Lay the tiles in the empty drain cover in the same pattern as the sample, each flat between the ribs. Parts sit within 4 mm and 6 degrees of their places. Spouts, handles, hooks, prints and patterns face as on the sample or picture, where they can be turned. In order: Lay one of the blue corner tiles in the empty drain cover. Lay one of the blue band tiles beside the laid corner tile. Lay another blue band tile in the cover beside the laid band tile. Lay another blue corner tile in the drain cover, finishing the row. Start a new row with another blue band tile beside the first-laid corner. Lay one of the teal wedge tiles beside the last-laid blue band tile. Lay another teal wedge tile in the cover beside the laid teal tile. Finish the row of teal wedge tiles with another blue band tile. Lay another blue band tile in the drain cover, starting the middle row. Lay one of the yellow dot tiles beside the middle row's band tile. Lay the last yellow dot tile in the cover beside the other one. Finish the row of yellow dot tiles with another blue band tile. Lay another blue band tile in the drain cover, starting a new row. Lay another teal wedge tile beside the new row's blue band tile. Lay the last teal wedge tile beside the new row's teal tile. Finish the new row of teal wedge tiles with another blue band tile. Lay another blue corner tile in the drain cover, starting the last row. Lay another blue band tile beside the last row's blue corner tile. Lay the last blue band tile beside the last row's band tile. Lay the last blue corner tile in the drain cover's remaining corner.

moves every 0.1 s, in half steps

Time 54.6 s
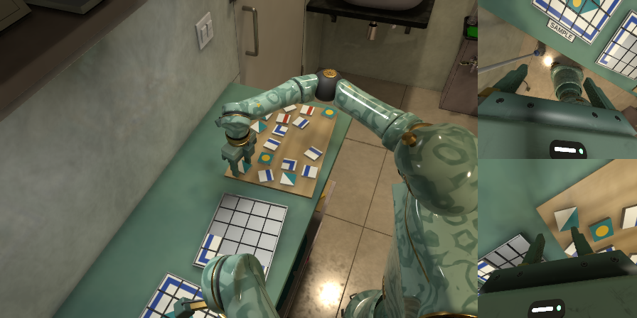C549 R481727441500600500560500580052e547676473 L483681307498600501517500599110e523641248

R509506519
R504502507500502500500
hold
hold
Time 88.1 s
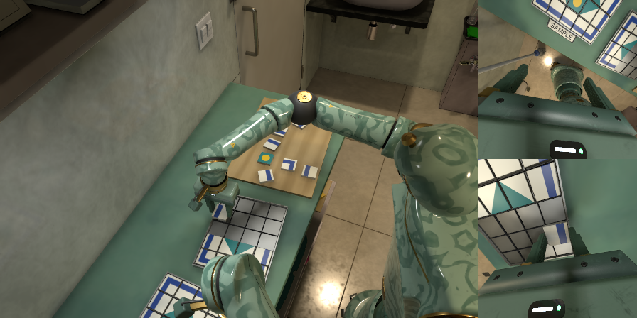C549 R466726402501600500406501535043e525670445 L483681307498600501517500599110e523641248

R484512446
R489510466500498500500
R495506482
R498502493
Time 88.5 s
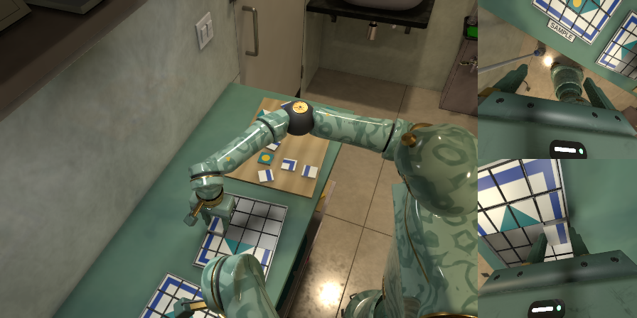C549 R463729393501600500406501533043e522672437 L483681307498600501517500599110e523641248

hold
R502498501
hold
hold
hold
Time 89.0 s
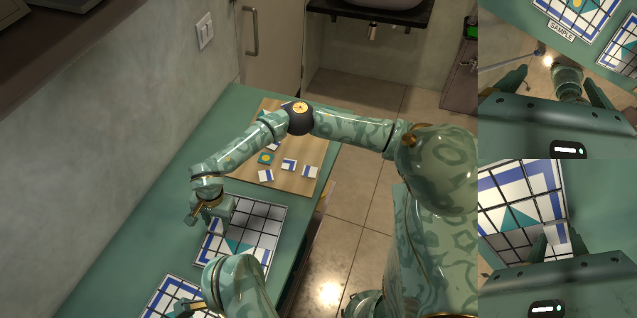C549 R463729393500600500406500533043e522672437 L483681307498600501517500599110e523641248

R502506501
R502512501
R502514501
R502512501
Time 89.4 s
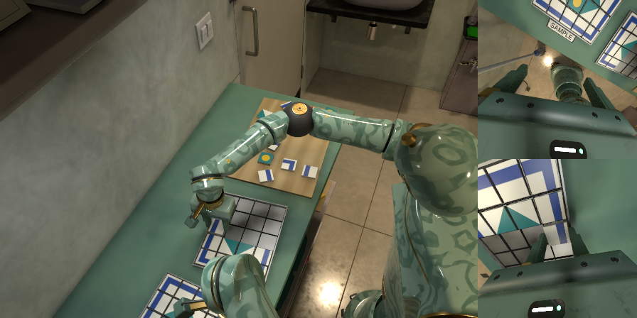C549 R463731393500600500406500533043e522673437 L483681307498600501517500599110e523641248

R502510501
R502506501500500500510
R502502501500500500509
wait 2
R500498500
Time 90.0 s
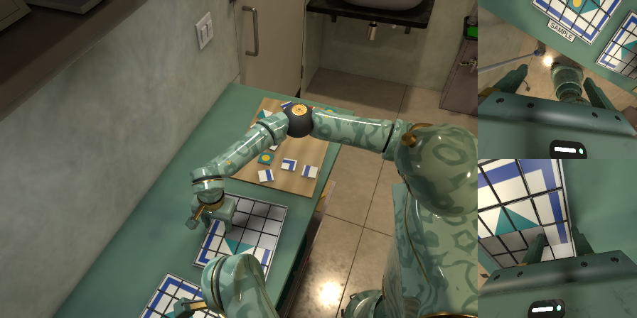C549 R463733393501600500406501533053e522674437 L483681307498600501517500599110e523641248

hold
hold
hold
hold
R502490501
